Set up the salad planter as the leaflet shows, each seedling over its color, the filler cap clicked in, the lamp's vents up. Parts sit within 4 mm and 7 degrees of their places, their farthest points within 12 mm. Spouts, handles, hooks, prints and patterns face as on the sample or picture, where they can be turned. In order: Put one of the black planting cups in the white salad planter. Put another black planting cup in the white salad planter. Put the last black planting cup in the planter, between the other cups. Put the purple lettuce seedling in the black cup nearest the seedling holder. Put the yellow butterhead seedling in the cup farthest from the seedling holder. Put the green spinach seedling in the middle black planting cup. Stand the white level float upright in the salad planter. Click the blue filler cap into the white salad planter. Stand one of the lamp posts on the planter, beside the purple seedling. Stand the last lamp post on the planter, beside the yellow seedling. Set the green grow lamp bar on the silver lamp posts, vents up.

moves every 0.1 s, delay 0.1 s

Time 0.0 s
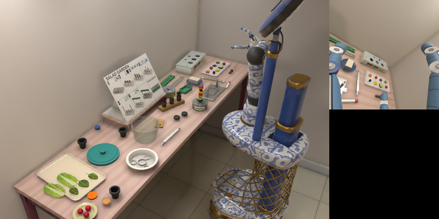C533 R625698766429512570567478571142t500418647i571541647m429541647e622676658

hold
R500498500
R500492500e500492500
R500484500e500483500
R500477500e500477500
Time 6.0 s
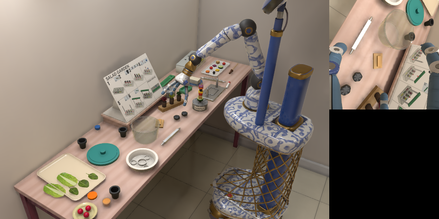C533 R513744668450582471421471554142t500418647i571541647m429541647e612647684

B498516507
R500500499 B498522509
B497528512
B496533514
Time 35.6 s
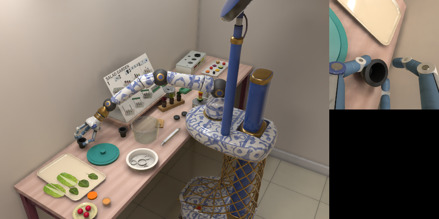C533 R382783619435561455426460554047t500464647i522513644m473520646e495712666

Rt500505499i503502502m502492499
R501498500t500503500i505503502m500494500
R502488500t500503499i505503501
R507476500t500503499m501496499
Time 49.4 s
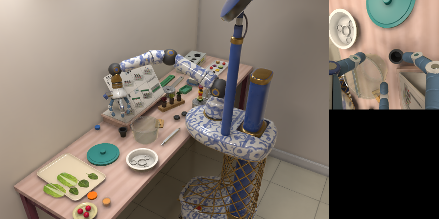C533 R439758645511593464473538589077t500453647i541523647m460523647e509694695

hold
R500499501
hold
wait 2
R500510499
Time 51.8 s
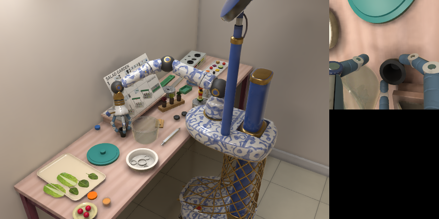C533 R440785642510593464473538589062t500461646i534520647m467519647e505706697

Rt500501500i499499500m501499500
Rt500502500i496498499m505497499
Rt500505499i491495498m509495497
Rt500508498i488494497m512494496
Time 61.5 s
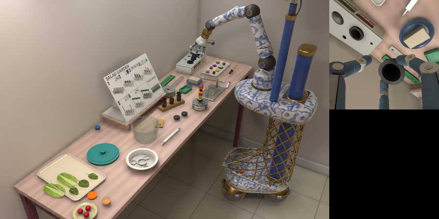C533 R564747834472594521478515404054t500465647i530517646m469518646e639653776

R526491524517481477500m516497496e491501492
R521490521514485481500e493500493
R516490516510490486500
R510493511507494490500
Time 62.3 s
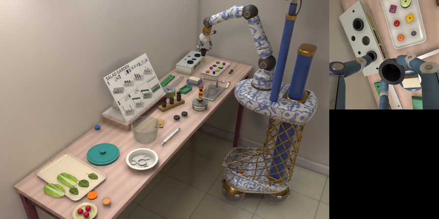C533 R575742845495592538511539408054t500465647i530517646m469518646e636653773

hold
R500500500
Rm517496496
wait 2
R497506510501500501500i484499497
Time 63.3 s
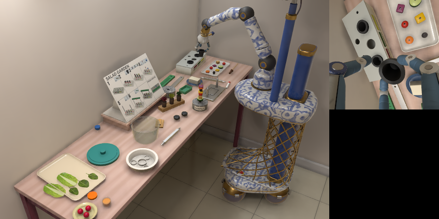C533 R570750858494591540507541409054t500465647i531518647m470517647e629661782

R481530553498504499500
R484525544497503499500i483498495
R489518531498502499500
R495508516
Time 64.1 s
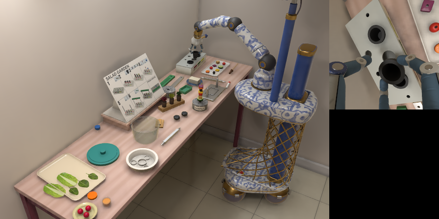C533 R564761878497593537503537407054t500465647i531518647m470517646e620681798

R497504507500500499500i483497495
R495509515501500499500
R495516517501500499500
R497518512501500499500
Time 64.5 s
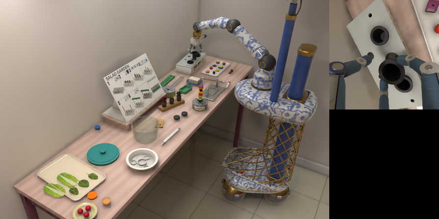C533 R562765882498593538504538408054t500465647i530518647m470517646e617687801

R498519506m517499496
R499520503
R500519501
R501516500
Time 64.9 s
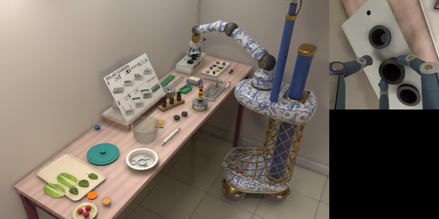C533 R562773884499592538504538408054t500465647i530518647m470518647e616692803

R500510499i483497494
hold
R500500500
Ri483497495
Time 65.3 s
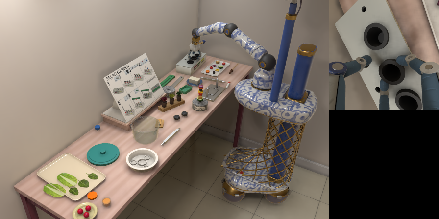C533 R562775884499592538504538408054t500465647i530517646m469518647e615693803

hold
Rt500497500i486499496m515499496
Rt500492500i491502497m509502496
Rt500492500i493503498m508503497
Ri494504498m506503497
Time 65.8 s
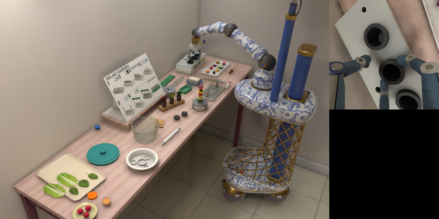C533 R562775884499592538504538408058t500460647i531518646m469520646e615693803

Ri495503498m505502498
Ri496503499m504501499
Ri497502499m503501499
Ri498502500m502501500
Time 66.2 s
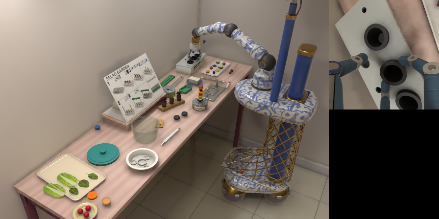C533 R562775884499592538504538408063t500457647i532521645m469521645e615693803

Ri499502500m500501500
Ri500501500m499501500
Rm498501501
Ri501501501m498501501
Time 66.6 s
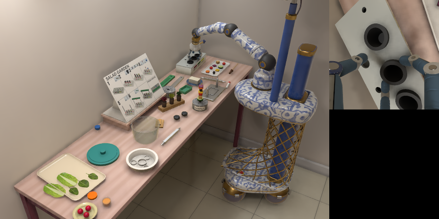C533 R562775884499592538504538408065t500457647i533522645m468522645e615693803

Ri502501501m497501501
Ri503500501m497500501
Ri503499501m497499501
Ri503499500m497499500
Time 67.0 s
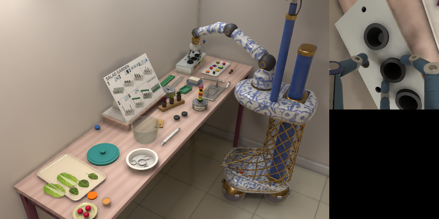C533 R562775884499592538504538408068t500457647i535522647m464522647e615693803

hold
R500497500
R500488497
R498480491500502502500
R493478474501507508500
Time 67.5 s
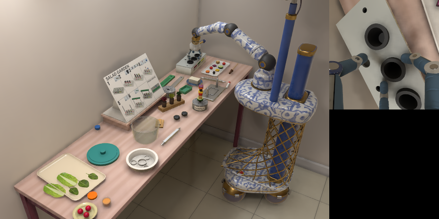C533 R562772883499592538504538408070t500457647i537522646m462521646e616690802

R487480456501513514500
R484481443500516518500
R483482439498517520500
R483483440495518520500
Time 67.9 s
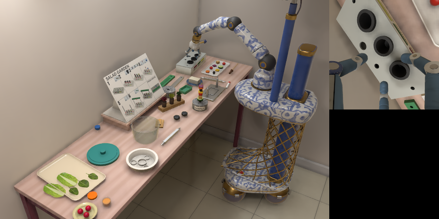C533 R556764865486590541479537410070t500457647i537522646m462521646e619671787

R482483440493518519500e507471461
R482484440492517518500
R482484439491517518500
R483486440488517517500
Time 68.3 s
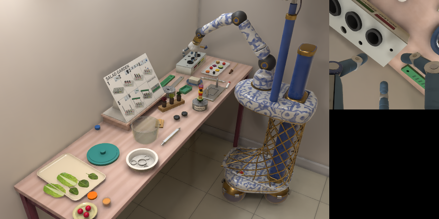C533 R548757840471588538448519417070t500457647i537522646m462521646e622660771

R482489440486517516500
R481493440485517514500
R480495439484517513500
R481497438483517512500
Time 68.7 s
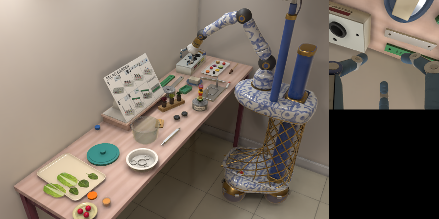C533 R540753814460587530428490432070t500457647i537522646m462521646e625655761

R481499438482517510500
R481499439481517508500
R481500439480517507500
R481501439480518505500
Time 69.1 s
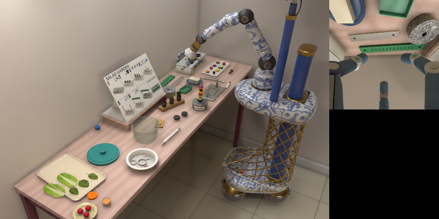C533 R532752788454587518417465457070t500457647i537522646m462521646e625654752

R481502439480518503500
R480504439480517502500
R480504439480517501500e487508480
R481505439480518499500
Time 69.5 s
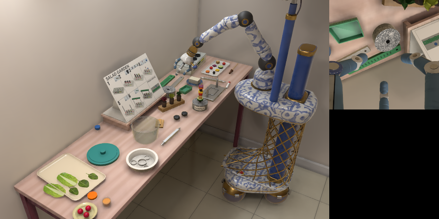C533 R524754762453588506412454492070t500457647i537522646m462521646e621657744

R481506439480518497500
R480507440481518496500
R480506440481518495500
R481506440482518494500
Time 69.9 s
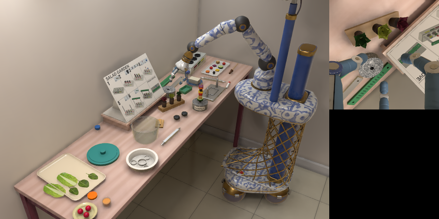C533 R516756737457590493412460527070t500457647i537522646m462521646e613663735

R482505443483517494500
R485505454487514495500
R489503468491510496500
R495501484495505498500
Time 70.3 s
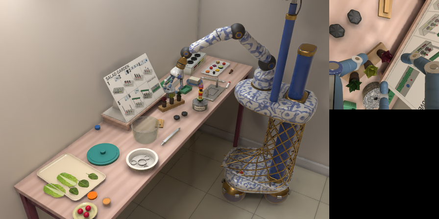C533 R509759715462591483419476553070t500457647i537522646m462521646e607670728

R498500495
hold
hold
hold
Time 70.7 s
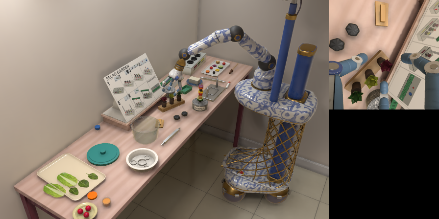C533 R508759712463591481420479556070t500457647i537522646m462521646e607671728

hold
R500499502
hold
hold
hold
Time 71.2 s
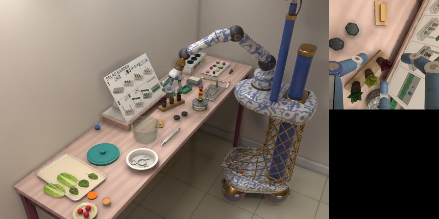C533 R508758712463591481420479556070t500457647i537522646m462521646e607671728

R496507504500501500500t500505500i496497500m504498500
R490515509
R484524513t500505500m504498500
R483528515i498499500m502499500
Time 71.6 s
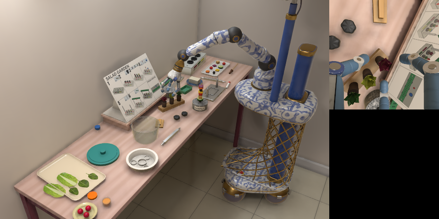C533 R504764715463591481420479557062t500461647i534519646m465520646e603675729

R485529512t500505499i494497499m506496499
R488527507499500501500t500502500i499500500m501499500
R491524502t500505499i495497499m505497499
R494521499t500498500i501501500m499501500
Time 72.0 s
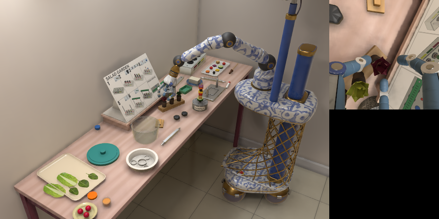C533 R499775719462591481421479557055t500465646i531518646m469518646e596684732

R496518498500500500500t500498500
R496515498i502501501m498501501
R497509499
hold
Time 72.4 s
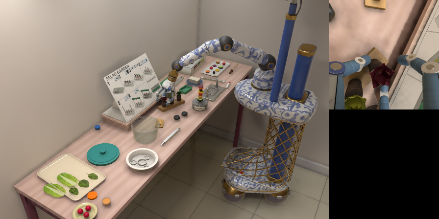C533 R497782718463591481421479557058t500463646i532519647m468518647e594689732

hold
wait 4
R501500499
hold
hold
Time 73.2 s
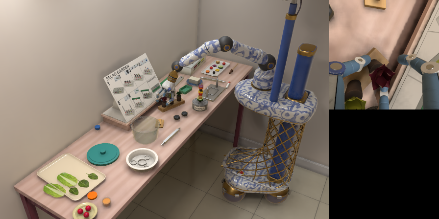C533 R497782718462591481421479557058t500463646i532519647m468518647e594689731

hold
Rt500502500i497498500m503499500
Rt500508500i492496500m508496500
Rt500512500i490494500m511494500
Rt500503500i496498499m504498499
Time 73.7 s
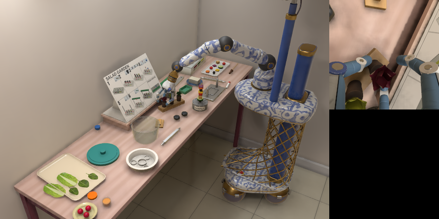C533 R497782718462591481421479557045t500470646i526515647m474515647e594689731

Rt500505498i492495497m508495497
Rt500503500i497498500m503498500
Rt500504499i497498499m504498499
Rt500505499i496497499m505497499
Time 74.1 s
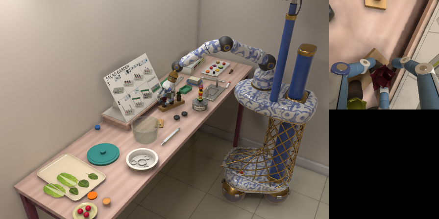C533 R497782718462591481421479557034t500474646i521512646m479513646e594689731

Rm505496498
Rt500504499i496498499m506496498
Rt500504499i497499499
Rm504495498
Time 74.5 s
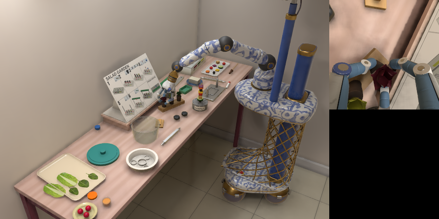C533 R497782718462591481421479557029t500475646i517510644m481513645e594689731

Rt500505499i498499500
R500498500
R500488500
R500475500500501500500t500504499
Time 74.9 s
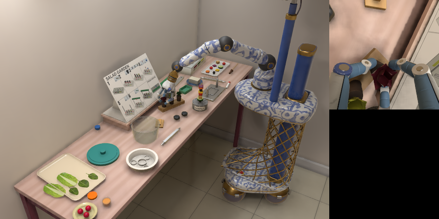C533 R497780718462591481421479557027t500476646i515509644m481513645e594688731

R500460501500504501500t500503499i502501500m501496499
R501448502500507502500t500502499i503502501m500496500e517475490
R504442508500510503500t500501499i504502501m499497500
R508444518500513503500t500501500m500498500
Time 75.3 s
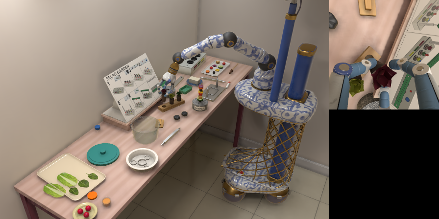C533 R498761719458589484427477564030t500475646i518510645m479512646e601678729

R514461537500513503500
R519480552500513503500t500503499i499499500m504497498
R522494561500512503500t500504499i498499500m505496498
R523499562500512502500
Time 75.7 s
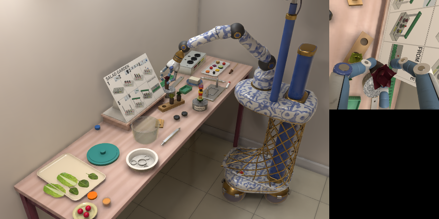C533 R505750739452587492441474576030t500475646i518510645m479512646e610666734

R523500561501511501500m503497499
R523500561501511501500t500503499i501501500m502497499
R523500561500512501500t500502499m501498499
R523500562500512500500i502501501m501498500
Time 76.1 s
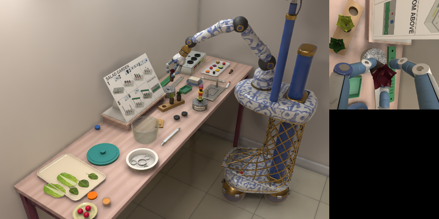C533 R514750764449586500455473585030t500475646i518510645m480512646e616660743

R523500562500512500500t500501500i502501501m500498500
R523500562500512500500m501498500
R523499561500511499500e503499515
R522499561500511499500
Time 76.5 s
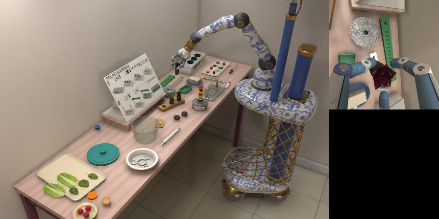C533 R524750790450586508470473591032t500475647i519511646m479512647e619658751

R522500561500512499500m501499499
R522500562500512499500i501501500
R523500562500512498500t500501499
R523500562499512498500m501499500
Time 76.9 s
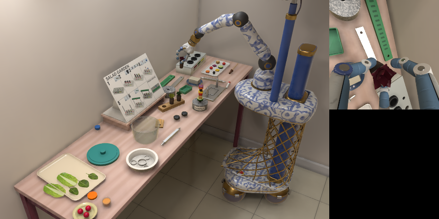C533 R533750816453587516485474595033t500475647i520512646m478513646e618660759

R522500561499511498500
R522499562499511498500t500502499i499499499m503497499
R522500562499512498500t500504499i496498499m506496498
R522500562499512498500
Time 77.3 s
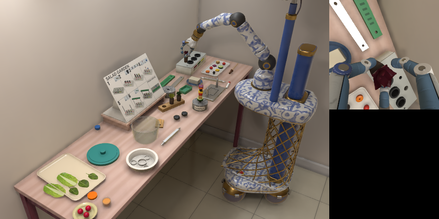C533 R543750842459589521500477597032t500475646i519511645m479512646e615665770

R522501561499511498500t500504499i497498499
R521504556499511498500i499499500m503496498
R514513539499509499500t500502499i501500500m502497498
R507519520499507499500i502501501m501497499
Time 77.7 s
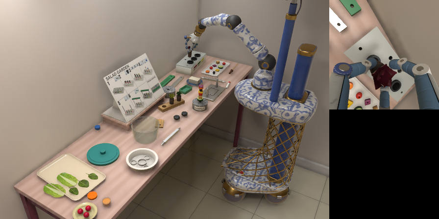C533 R551752864465590525514479597029t500475646i517510645m480513646e613673782

R502514506500504500500t500501500i503501501m500498500
R501506501
hold
Ri501501500
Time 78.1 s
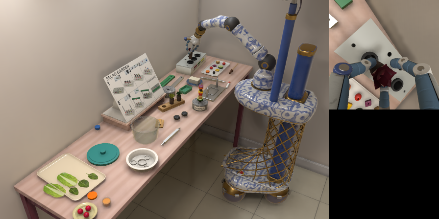C533 R552756866466590526517479596032t500475647i519511646m479513647e612675783

R499501499
R500508499e495504498
R501516499500500499500t500501500m501499500e494507500
R501521499i501501501
